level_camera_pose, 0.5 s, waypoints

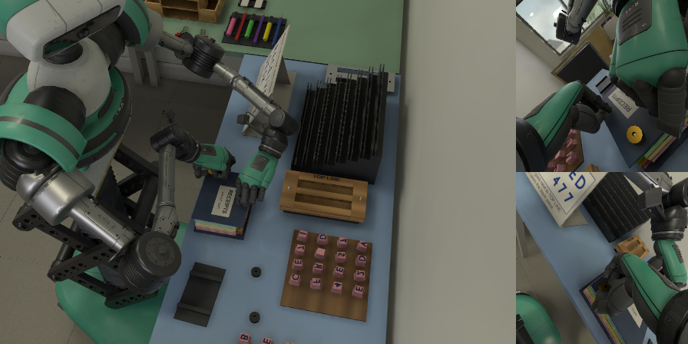R -111 1121 863, -1 100 1, 96 0 29, 17, tips 16 24 106, 17 67 107, 6 44 74, -10 40 65, -22 40 59. L -32 1108 763, -17 94 -30, 48 35 81, 0, tips 16 -50 116, 27 -49 125, 5 -40 119, -10 -42 60, -21 -40 54. Base. Camera 1184, 0 79 61, 100 0 0
R472780466499600501596500529017t500500500i500500500m500500500r500500500l500500500 L492777441483594470548535581000t500500500i500500500m500500500r500500500l500500500 B500500500

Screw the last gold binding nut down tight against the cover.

R473781466499600501538500592008t501505499i500495499m500500498r500500498l501500499 L492779441483594470548534581000t494509503i502497501m498488507l500499500
